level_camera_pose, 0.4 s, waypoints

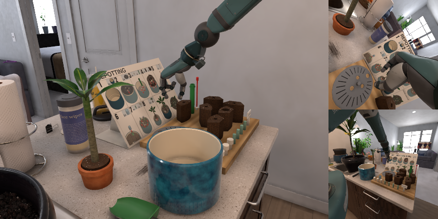R 23 257 802, 5 98 17, -96 0 27, 20, tips 15 22 124, 15 71 126, 6 44 75. Base. Camera 1358, -1 36 93, 100 3 0
R506564451505598517404500527020t500500500i500500500m500500500 B500500500

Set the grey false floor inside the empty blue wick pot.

R507601452505598517404500528020
